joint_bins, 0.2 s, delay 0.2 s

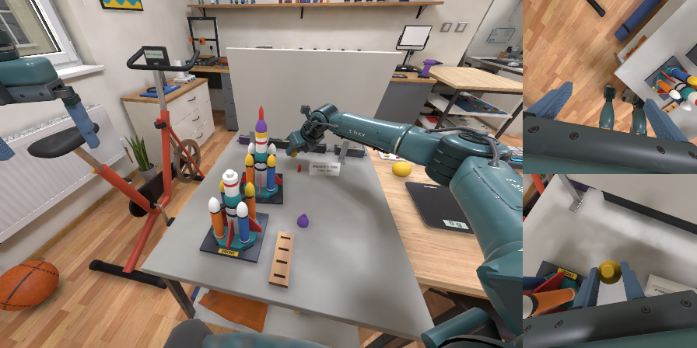R joints 83 47 -87 68 -103 52 16, 679 -331 101, 57 9 -82, 16 -99 0, 33. L joints 120 39 -97 82 -68 105 -135, 486 218 324, 0 0 -100, 0 -100 0, 110. Torso joints 326. Base. Camera 112 -26 486, 75 -24 -62, -30 -95 0

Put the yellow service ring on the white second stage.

139 141 133 163 125 145 147 0 128 128 128 128 128 128 128 255 128 128 128 128
